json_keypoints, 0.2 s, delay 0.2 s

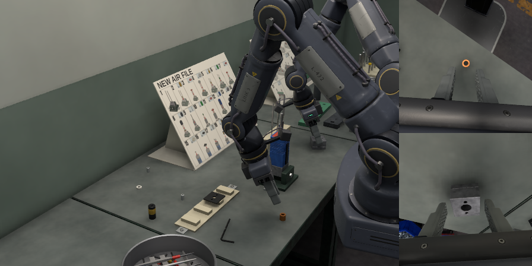R 301 -391 41, -35 -14 -93, 39 -92 0, 58. L 322 81 72, -40 -14 -91, -33 94 0, 30. Base. Camera 77 1126 721, 36 -84 -41, -92 -39 -2
{"right": {"points": [343.0, -374.1, 152.4, 285.8, -355.5, 41.5, 316.2, -427.1, 41.2]}, "left": {"points": [369.5, 97.6, 181.1, 313.5, 104.8, 72.3, 329.9, 57.6, 72.2]}, "base": [0.0, 0.0, 0.000]}

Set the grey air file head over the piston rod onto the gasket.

{"right": {"points": [337.9, -376.5, 139.1, 285.0, -367.8, 28.0, 307.2, -420.1, 27.9]}, "left": {"points": [369.1, 97.7, 181.3, 313.3, 105.1, 72.5, 329.6, 57.9, 72.4]}}
